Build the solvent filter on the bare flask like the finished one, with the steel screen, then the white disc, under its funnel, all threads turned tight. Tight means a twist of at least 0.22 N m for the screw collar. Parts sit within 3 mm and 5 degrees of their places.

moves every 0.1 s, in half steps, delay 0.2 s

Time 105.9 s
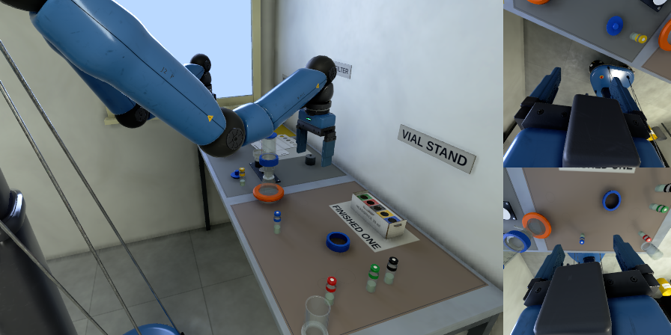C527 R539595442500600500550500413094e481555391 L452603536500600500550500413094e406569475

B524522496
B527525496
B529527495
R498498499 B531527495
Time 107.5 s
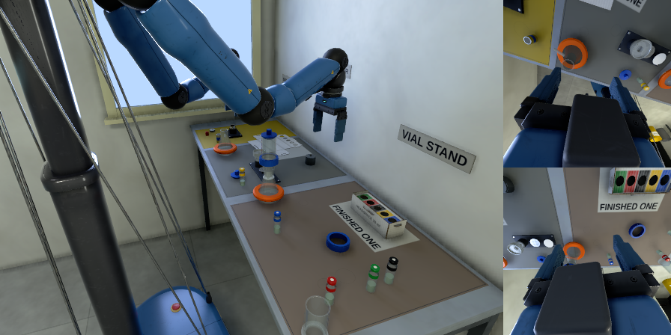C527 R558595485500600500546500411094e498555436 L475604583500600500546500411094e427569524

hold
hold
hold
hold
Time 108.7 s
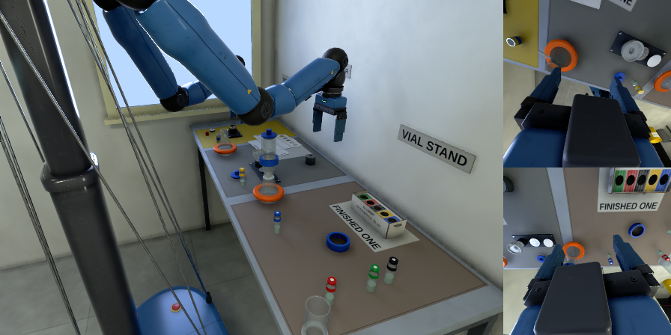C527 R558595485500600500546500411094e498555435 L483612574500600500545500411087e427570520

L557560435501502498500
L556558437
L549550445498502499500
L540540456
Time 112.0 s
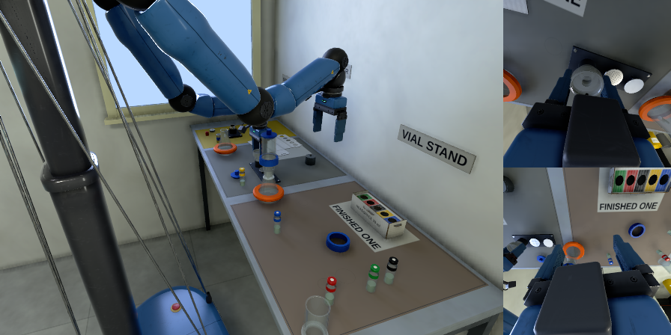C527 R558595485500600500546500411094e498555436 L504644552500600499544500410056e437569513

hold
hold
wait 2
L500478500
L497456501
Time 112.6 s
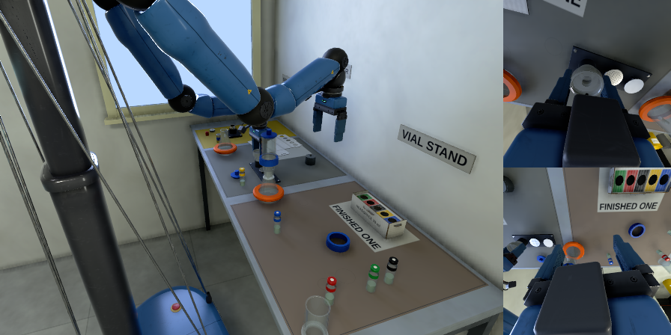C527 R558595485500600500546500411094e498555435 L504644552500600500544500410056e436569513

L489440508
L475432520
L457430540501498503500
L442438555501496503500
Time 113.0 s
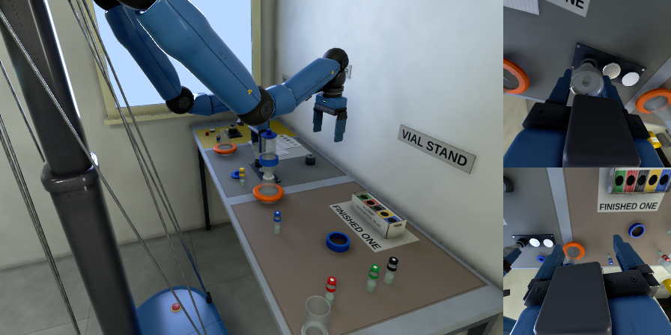C527 R558595485500600500546500411094e498555436 L502634554501600500544500410056e434570512

L433446563500496500500
L431450567500496500500
L430454568
L430460568499496502500
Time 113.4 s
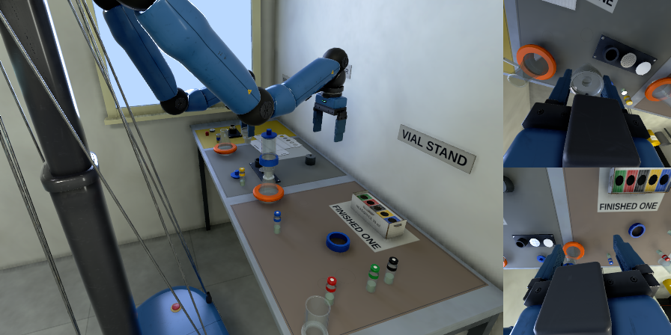C527 R558595485500600500546500411094e498555436 L490621566501600500546500411056e429571514

L429466570
L430474573502498501500
L435490567502498501500
L446504552500498500500
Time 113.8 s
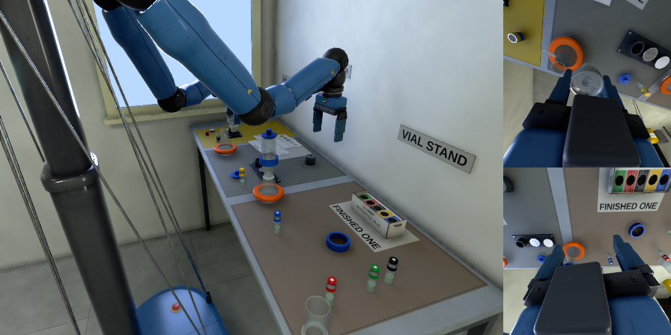C527 R558595485500600500546500411094e498555436 L474613581500600500548500412056e425571520

L465506533
L484504516
L494502506
hold
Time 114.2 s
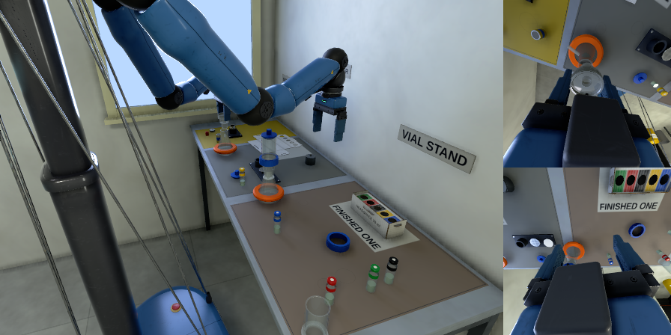C527 R558595485500600500546500411094e498555435 L464613591500600500549499413056e422570525

hold
L498498499
hold
hold
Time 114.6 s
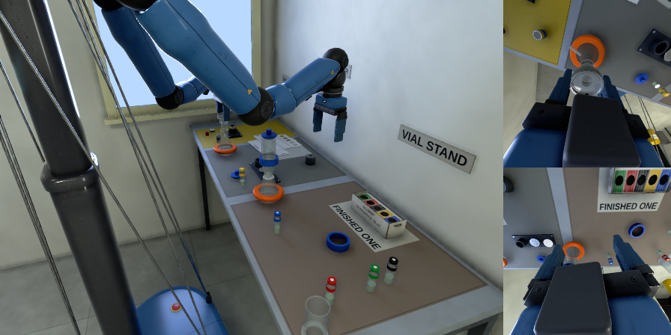C527 R558595485500600500546500411094e498555435 L464614592500600500549500413056e422570525

hold
L499510497
L498524495
L497532496
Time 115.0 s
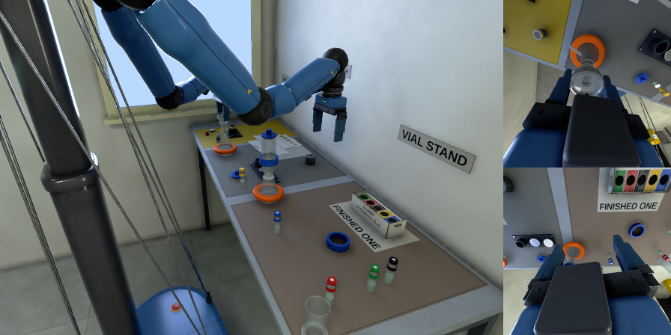C527 R558595485500600500546500411094e498555435 L463614592500600500549500413056e422570525

L500530500
L500528500
L500520500
L499510497
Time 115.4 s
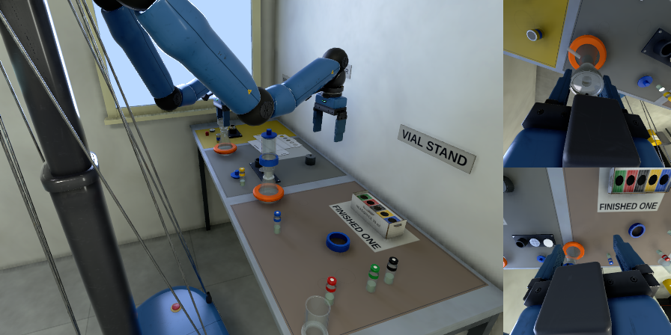C527 R558595485500600500546500411094e498555436 L463621591500600500549500413056e421570524

hold
hold
hold
L498500499500500500516
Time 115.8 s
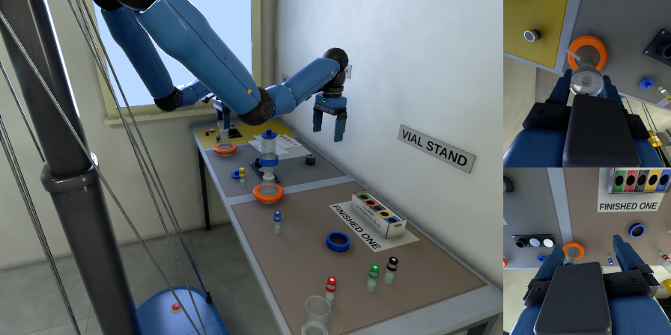C527 R558595485500600500546500411094e498555436 L463623591500600500549500413056e421571524

hold
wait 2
L500500500
hold
L500486500
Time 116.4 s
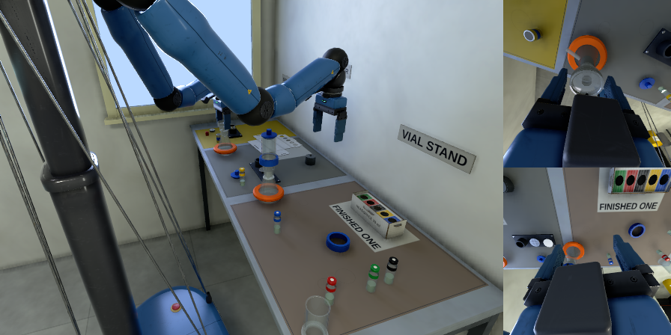C527 R558595485500600500546500411094e498555435 L463623591500600500549500413072e421571524

L500464500500498500500
L513450484500494500496
L537452459500488500500
L555468434499482502500
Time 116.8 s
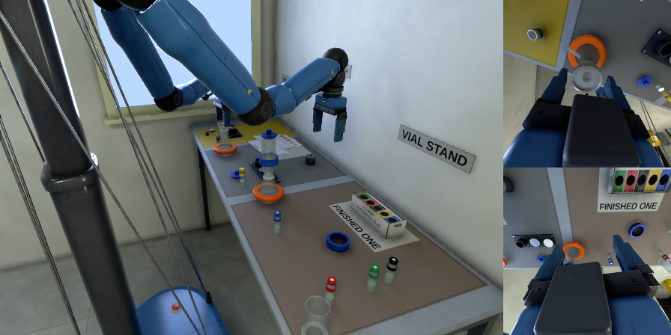C527 R558595485500600500546500411094e498555435 L464618591500600500550500414072e421571524

L564486421499478502500
L568506414500476500500
L568522414500472500500
L563536416498470499500
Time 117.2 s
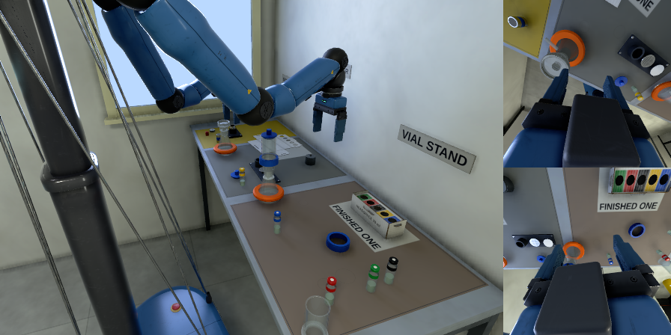C527 R558595485500600500546500411094e498555436 L476613576499600500562501422068e424571519

L560548421499468497500
L557560426499468497500
L553566429498468499500
L553572433500470500500
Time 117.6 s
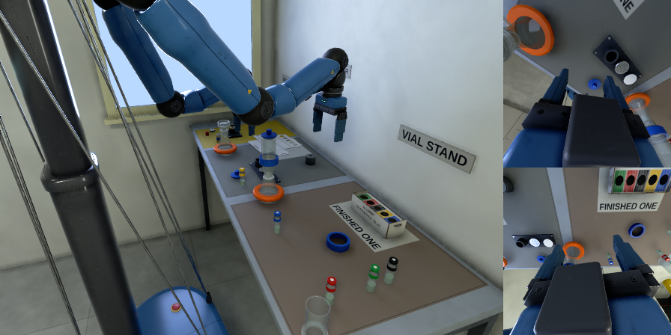C527 R558595485500600500546500411094e498555436 L490622558500600500579500438068e426573512

L555576439500470500500
L552572444499474497500
L548564451499480497500
L538548464501486498500
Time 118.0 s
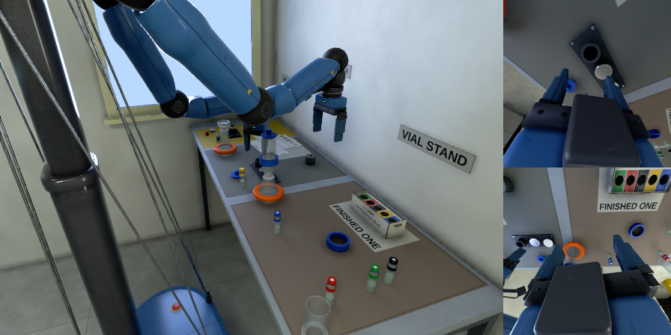C527 R558595485500600500546500411094e498555436 L502638544499600500591501458068e430572508

L523526479501492498500
L509510491498496499500
L504502497
hold
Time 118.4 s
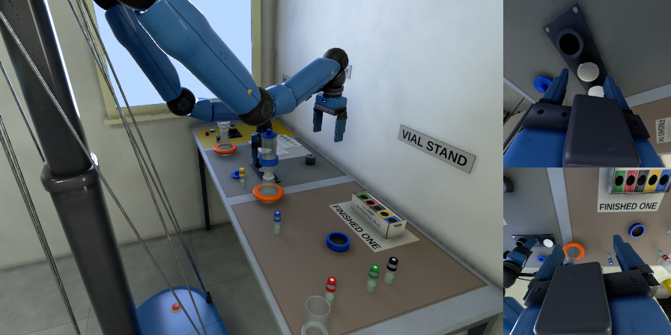C527 R558595485500600500546500411094e498555435 L509647537500600500594501466068e436570507

L500500500
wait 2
L500516500
L500532500
L500530500
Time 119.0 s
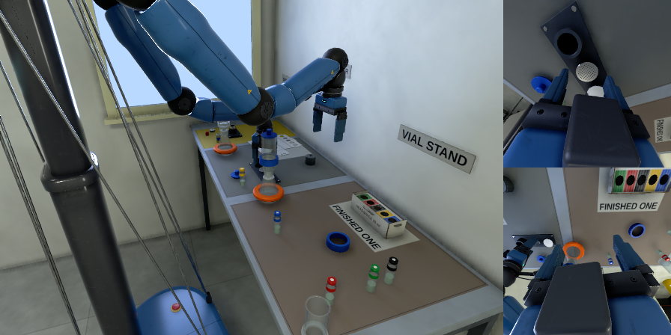C527 R558595485500600500546500411094e498555435 L509647537500600500594500466068e437570507

L500520500
L500510500
hold
hold
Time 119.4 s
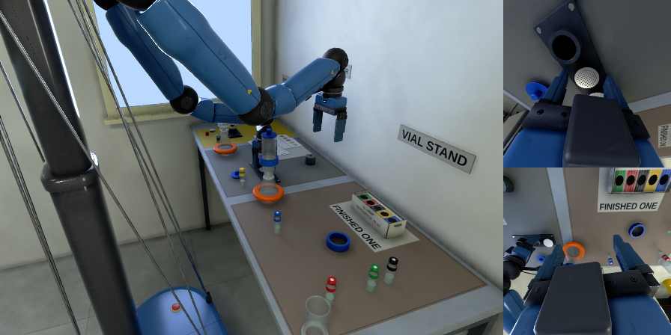C527 R558595485500600500546500411094e498555435 L509653537500600500594500466068e439569508

L498498499500500500474
hold
L500500500
hold
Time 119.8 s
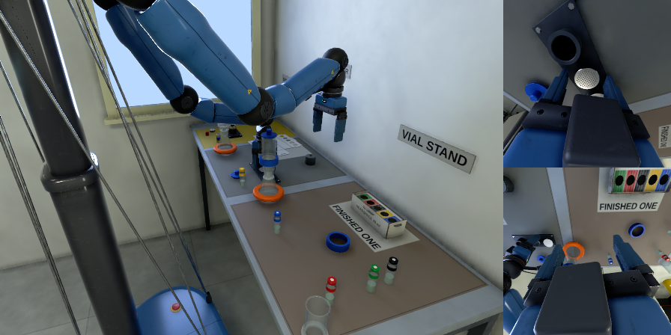C527 R558595485500600500546500411094e498555435 L509653537500600500594500466068e439569508

hold
hold
hold
hold
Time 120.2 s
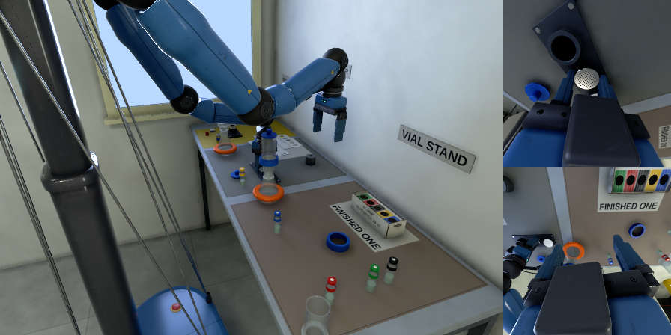C527 R558595485500600500546500411094e498555435 L509653537500600500594500466046e439569508

L497470498500500500496
L489440499
L468422508
L448416519
L438418537
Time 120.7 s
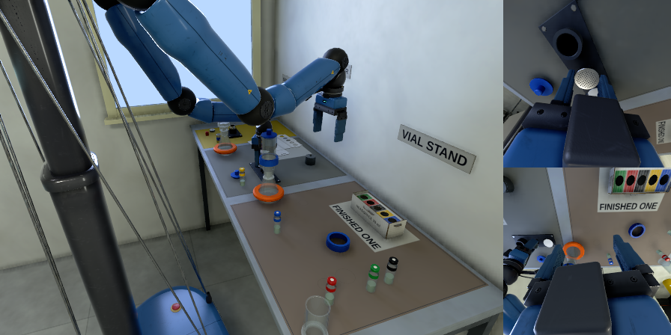C527 R558595485500600500546500411094e498555436 L508647537500600500594500466045e436570507

L436426554
L438434566
L438440573
L440444579502500501500
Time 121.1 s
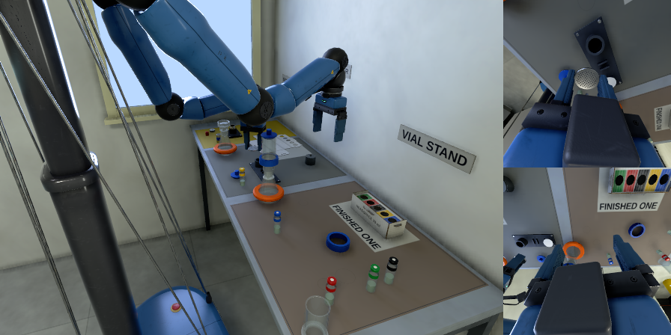C527 R558595485500600500546500411094e498555436 L496629544501600500594499466045e426574506

L443448582
L443454585
L441460589
L440472590
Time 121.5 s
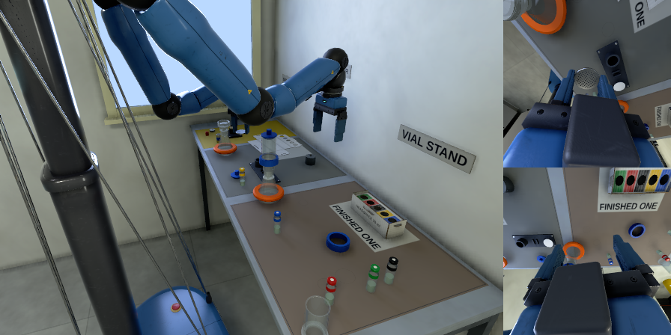C527 R558595485500600500546500411094e498555436 L483617561501600500594499466045e423574511

L442482591
L445498582
L453512568502502501500
L469514542
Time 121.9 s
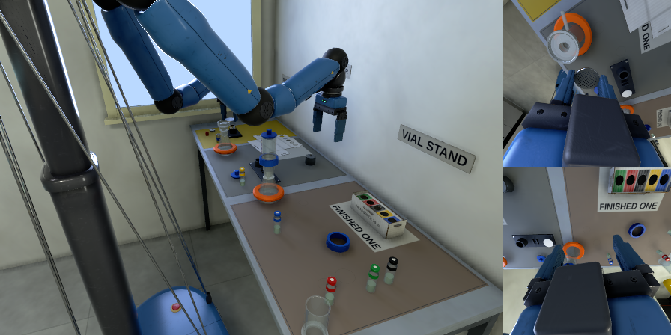C527 R558595485500600500546500411094e498555435 L471611581500600500594500466045e423572520

L485508519
L494504506
hold
L500500500
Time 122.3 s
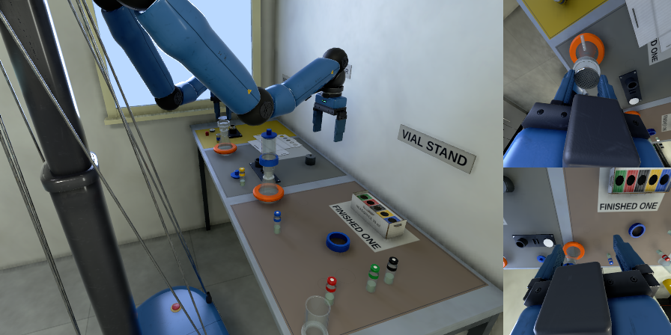C527 R558595485500600500546500411094e498555435 L464613591500600500594500465045e422570524

hold
hold
L500510500
L501518498
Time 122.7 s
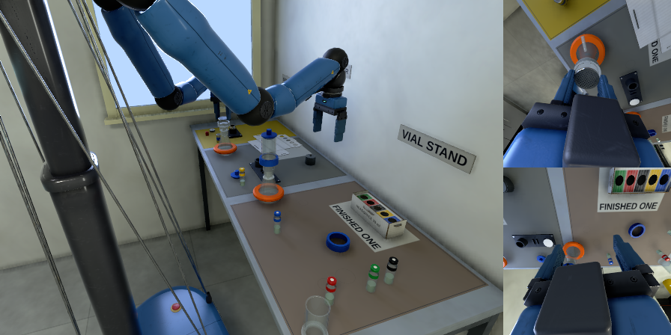C527 R558595485500600500546500411094e498555435 L463614591500600501594500465045e421570525

L501516498
L501510498500500500513
hold
hold
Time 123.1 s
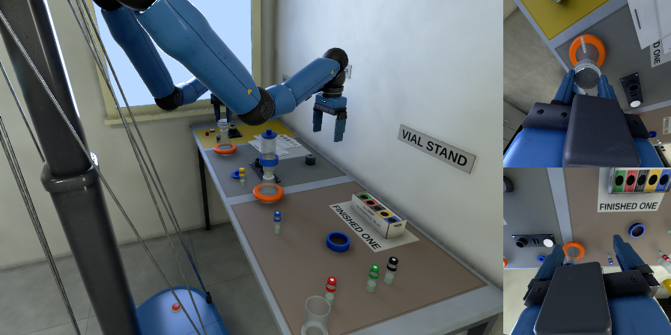C527 R558595485500600500546500411094e498555435 L464617591500600501594500465045e421570524

hold
hold
hold
hold
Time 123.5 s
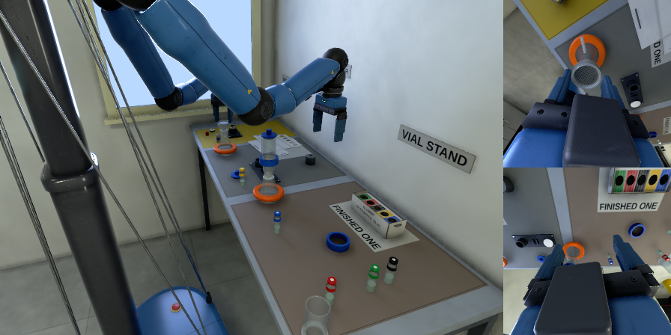C527 R558595485500600500546500411094e498555436 L464617591500600500594500465058e421570524

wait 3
L506480490500502500500
L515464474500506500510
L531468449500510500500
L547484423500516500500
L556500412500520500500
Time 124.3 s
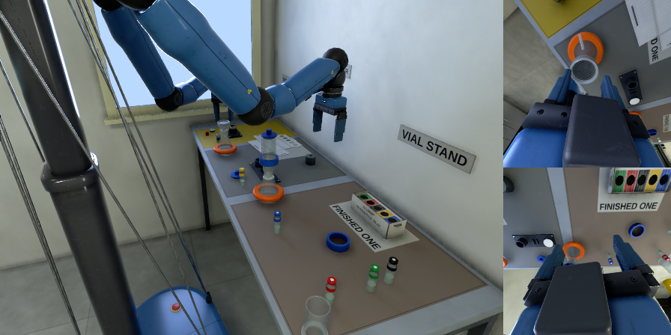C527 R558595485500600500546500411094e498555436 L465613589500600501593500464058e422571523

L559516411498520499500
L558526416498522499500
L556536419498526499500
L557542422500528500500
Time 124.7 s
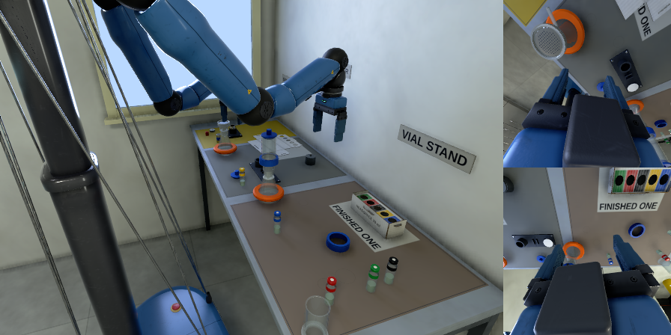C527 R558595485500600500546500411094e498555436 L477613571500600501587500451068e423573515

L556548424500528500500
L555552426498528499500
L554554427498528499500
L552556431500528500500
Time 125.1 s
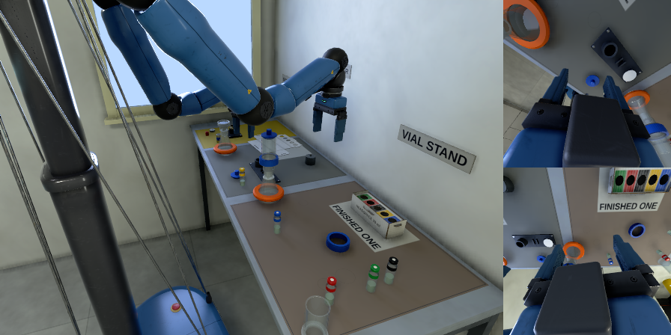C527 R558595485500600500546500411094e498555436 L489622553500600501576501435068e424574508

L552558431500528500500
L552560431498526499500
L551558430499524497500
L545548436499520497500
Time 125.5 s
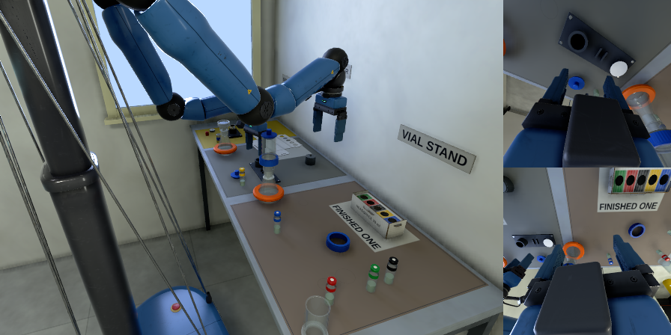C527 R558595485500600500546500411094e498555435 L501635538499600500560501420068e429573505

L536536447501516498500
L523522467500510500500
L510510483498504499500
L503502495
